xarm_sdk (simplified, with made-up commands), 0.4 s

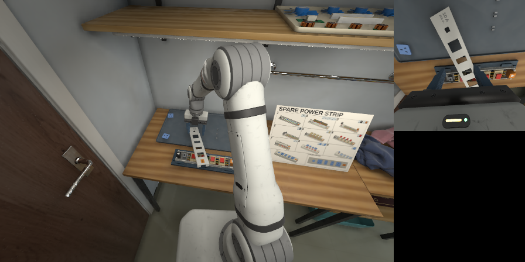R 540 178 125, -15 1 -99, -13 -99 0, 68. Base. Camera 3 153 726, 67 2 -74, 4 -100 0
arm.set_servo_cartesian([539.9, 178.0, 125.3, 179.7, 8.5, -7.4])
arm.set_gripper_position(525)
base.move(0.0, 0.0, 0.0)

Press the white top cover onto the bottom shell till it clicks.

arm.set_servo_cartesian([525.3, 168.8, 118.7, 179.9, 9.8, 8.6])
